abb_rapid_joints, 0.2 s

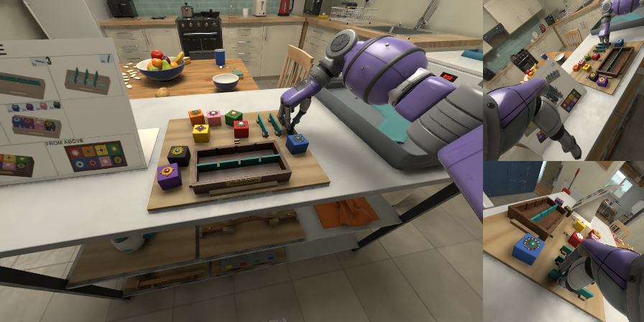R joints 119 40 -71 52 113 -91 -77, 620 -245 35, 0 0 -100, 0 100 0, 0, tips 15 39 124, 25 54 127, 6 54 125, -10 37 63. L joints 153 89 -63 112 112 -102 7, 363 364 274, 0 -1 -100, -91 42 0, 96, tips 15 12 123, 21 -106 124, 4 -106 125, -13 -107 122. Torso joints 269. Base. Head -10 46. Camera 206 -13 332, 68 -12 -72, -17 -99 0
T_ROB_R: MoveAbsJ [119.2,40.1,-71.0,52.1,113.3,-90.5,-76.9], vmax, fine, tool0;
T_ROB_R: g_MoveTo 0.0;
T_ROB_R: Set_thumb [14.9,39.4,123.9];
T_ROB_R: Set_index [25.1,54.2,126.6];
T_ROB_R: Set_middle [5.5,54.5,125.2];
T_ROB_R: Set_ring [-10.2,36.9,63.2];
T_ROB_L: MoveAbsJ [153.1,89.2,-62.5,111.6,111.5,-102.4,7.4], vmax, fine, tool0;
T_ROB_L: g_MoveTo 96.0;
T_ROB_L: Set_thumb [15.0,12.0,123.1];
T_ROB_L: Set_index [21.1,-105.7,124.2];
T_ROB_L: Set_middle [4.0,-106.2,125.3];
T_ROB_L: Set_ring [-12.5,-106.9,121.5];
Set_torso [269.4];
Set_base [0.0,0.0,0.0];
Set_head [-9.7,46.2];

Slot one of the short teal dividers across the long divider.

T_ROB_R: MoveAbsJ [119.4,40.1,-71.0,52.0,113.2,-90.9,-76.9], vmax, fine, tool0;
T_ROB_R: g_MoveTo 0.3;
T_ROB_R: Set_thumb [16.8,55.2,117.5];
T_ROB_R: Set_index [22.5,45.9,123.4];
T_ROB_R: Set_middle [5.2,46.5,121.3];
T_ROB_R: Set_ring [-10.2,36.8,62.7];
